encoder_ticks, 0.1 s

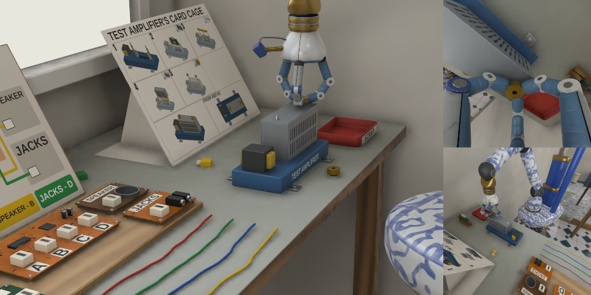R joints 43 25 56 102 -23 65 81, 492 11 110, 0 0 -100, 50 -86 0, 18, tips 0 -21 132, 12 8 132, -13 8 132. Torso joints 408. Camera -461 1105 503, 70 -64 -32, -68 -73 -2
2532,2329,2688,3209,1791,2790,2967,18,0,-21,132,12,8,132,-13,8,132,408

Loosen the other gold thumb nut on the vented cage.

2578,2367,2769,3207,1735,2810,2662,4,0,-14,128,4,2,126,-4,2,125,408
